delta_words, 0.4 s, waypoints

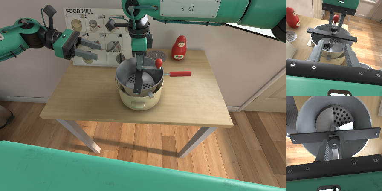R -14 337 415, 0 100 1, -4 -1 100, 26. L -174 287 421, 95 30 -3, -3 -1 -100, 50. Base. Camera 1334, 0 80 60, 100 0 0

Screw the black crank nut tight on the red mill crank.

R right 3 down 1 near 1 tipright 1 close 26 L right 0 B500500500
